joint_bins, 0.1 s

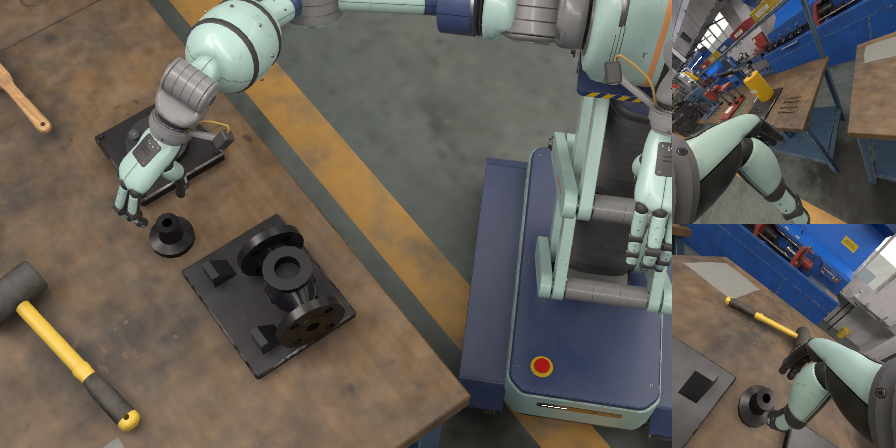R joints -41 82 63 82 64 -78 27, 411 -746 951, -2 1 -100, 71 -70 -3, 56, tips 15 11 124, 24 82 125, 6 82 125, -10 40 66. L joints 124 8 -80 97 87 -100 88, 448 -75 1137, 0 0 -100, -100 0 0, 96, tips 15 12 123, 21 -106 124, 4 -106 125, -13 -107 122. Torso joints 284. Camera 1164 -287 2290, -49 -12 -86, -18 98 -4

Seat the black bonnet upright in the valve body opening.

128 128 128 128 128 128 128 150 128 128 128 128 128 128 128 128 128 128 128 128 128 128 128 128 128 128 128 255 128 128 128 128 128 128 128 128 128 128 128 128 128
